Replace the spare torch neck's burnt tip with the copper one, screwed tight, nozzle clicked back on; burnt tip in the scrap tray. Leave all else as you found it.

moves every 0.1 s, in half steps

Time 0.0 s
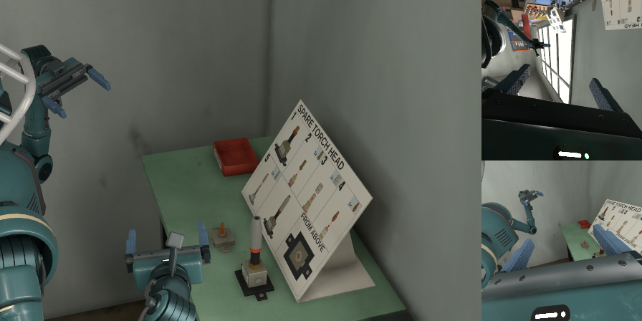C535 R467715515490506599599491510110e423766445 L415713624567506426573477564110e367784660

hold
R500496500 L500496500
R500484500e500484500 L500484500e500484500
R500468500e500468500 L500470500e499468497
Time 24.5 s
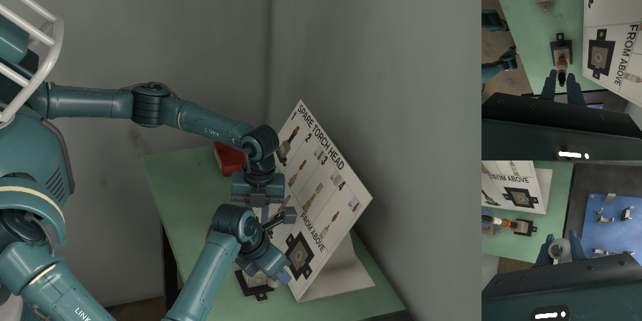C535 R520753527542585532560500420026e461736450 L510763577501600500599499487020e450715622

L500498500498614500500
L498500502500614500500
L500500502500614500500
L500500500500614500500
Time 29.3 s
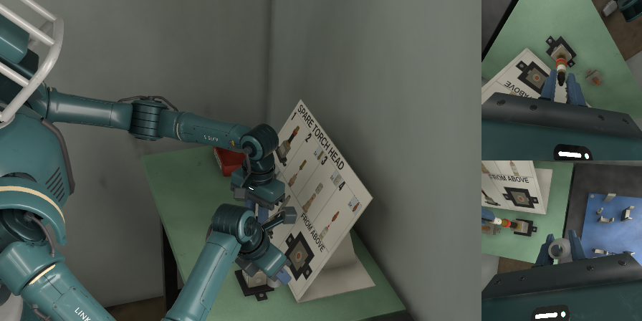C535 R520753527542585532560500420026e461736450 L510763577501600500429501570020e449722619

L500500500500614500500
L500500500500614500500
L500500502500614500500
L500500502500614500500
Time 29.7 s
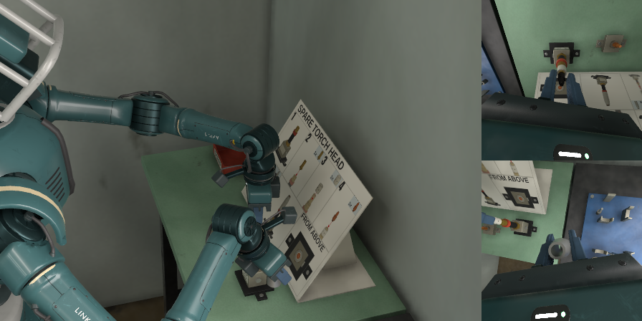C535 R520753527542585532560500420026e461736450 L510763577500600500504500600020e449719620

L500500500500614500500
L500498500498614500500
L498500500498614500500
L500500500500616500500
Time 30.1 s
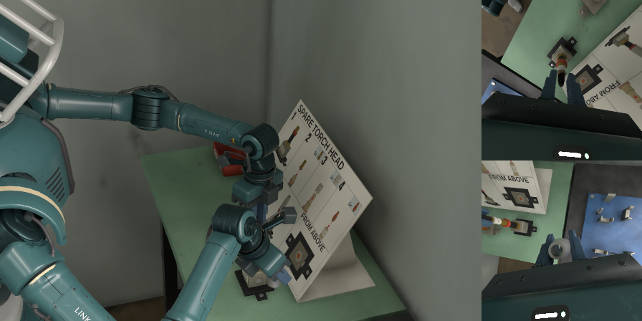C535 R520753527542585532560500420026e461736450 L510763577500600500576500564020e449717621

L500500500500614498500e499496504
L500500498498614500500
L500500500500614500500
L500498500500614500500
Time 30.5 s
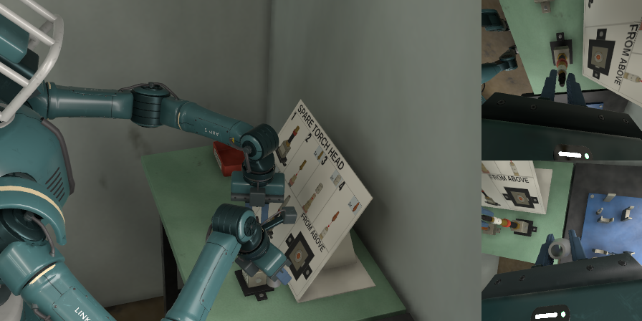C535 R520753527542585532560500420026e461736450 L510763577501600500599499486020e450715622

L498500500500614500500
L500500502500614500500
L500500500500614500500
L500500500500614500500
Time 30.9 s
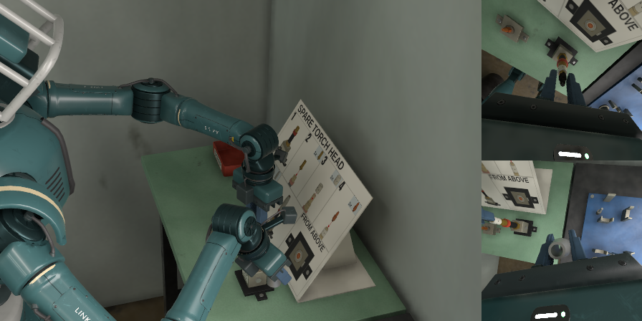C535 R520753527542585532560500420026e461736450 L510763577501600500557499418020e450713623

L500500500500608500500
L500500500500568500500
L500500500500526500500
hold
